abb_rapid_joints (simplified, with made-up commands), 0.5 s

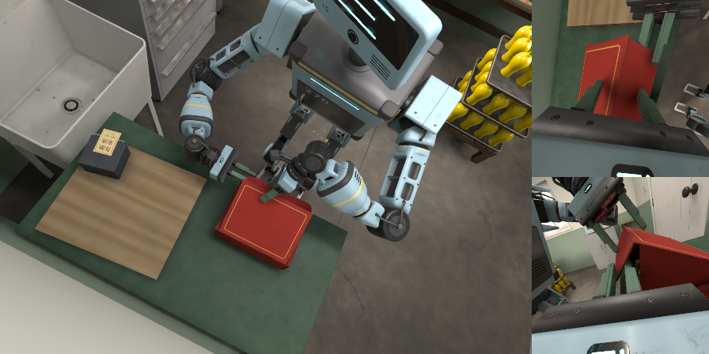R joints 52 37 -38 96 -48 64 -78, 447 -74 160, -14 99 1, 99 14 -8, 16. L joints 91 21 -67 121 -130 95 1, 462 0 193, 43 -28 -86, -90 -14 -41, 62. Torso joints 426. Base. Camera 832 46 1137, -39 -8 -92, -55 82 17
T_ROB_R: MoveAbsJ [52.4,36.7,-38.3,96.2,-47.8,63.8,-78.4], v10, fine, tool0;
T_ROB_R: g_MoveTo 16.0;
T_ROB_L: MoveAbsJ [90.8,21.2,-67.3,121.0,-129.8,94.9,0.6], v10, fine, tool0;
T_ROB_L: g_MoveTo 62.0;
Set_torso [425.7];
Set_base [0.0,0.0,0.0];

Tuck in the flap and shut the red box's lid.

T_ROB_R: MoveAbsJ [52.4,36.5,-38.2,96.2,-48.0,63.8,-79.2], v10, fine, tool0;
T_ROB_R: g_MoveTo 13.3;
T_ROB_L: MoveAbsJ [90.4,21.3,-67.6,120.9,-130.3,94.4,0.5], v10, fine, tool0;
T_ROB_L: g_MoveTo 61.9;
Set_base [0.0,-0.1,0.0];
